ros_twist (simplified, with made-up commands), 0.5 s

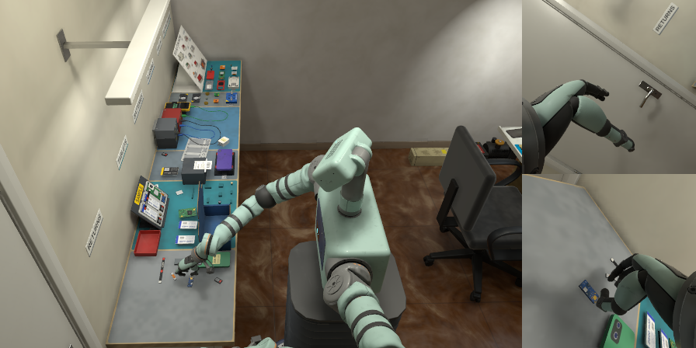R 537 -130 39, 1 -6 -100, 100 5 1, 8, tips 14 25 91, 14 55 92, 6 37 62. L 424 396 395, 56 5 -82, -82 17 -55, 81, tips 13 10 103, 18 -89 104, 3 -89 105. Base. Camera 260 875 1450, 0 -75 -66, -100 1 0

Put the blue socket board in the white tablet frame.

right_twist: {linear: {x: -0.006, y: -0.007, z: -0.011}, angular: {x: 0.11, y: 0.02, z: 0.00}}
right_gripper: {position: 0.015}
right_thumb: {thumb_x: 0.000, thumb_y: 0.001, thumb_z: -0.002}
right_index: {index_x: 0.000, index_y: 0.000, index_z: 0.000}
right_middle: {middle_x: 0.000, middle_y: 0.000, middle_z: 0.000}
left_twist: {linear: {x: 0.000, y: 0.000, z: 0.000}, angular: {x: 0.00, y: 0.00, z: 0.00}}
left_gripper: {position: 0.081}
left_thumb: {thumb_x: 0.000, thumb_y: 0.000, thumb_z: 0.000}
left_index: {index_x: 0.000, index_y: 0.000, index_z: 0.000}
left_middle: {middle_x: 0.000, middle_y: 0.000, middle_z: 0.000}
cmd_vel: {linear: {x: 0.000, y: 0.000}, angular: {z: 0.000}}
